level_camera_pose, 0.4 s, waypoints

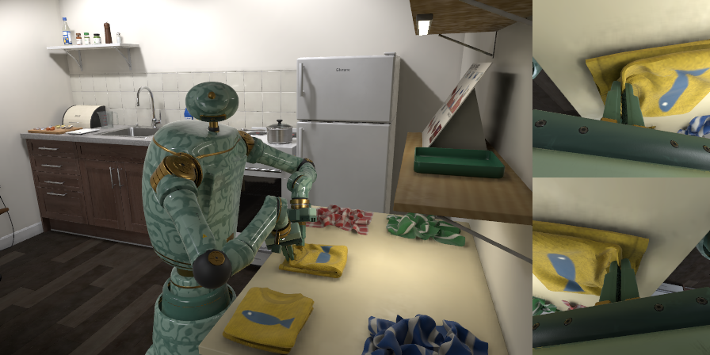R 64 589 1138, 23 91 35, -97 23 3, 3. L 107 591 1239, -2 91 -42, 79 -24 -57, 4. Base. Camera 1392, -1 27 96, 100 2 0
R516647534523591535403523503003 L527648560498591458579476443004 B500500500

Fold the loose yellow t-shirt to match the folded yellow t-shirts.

R512647534515593534401513506028 L523648563492593464582485445025
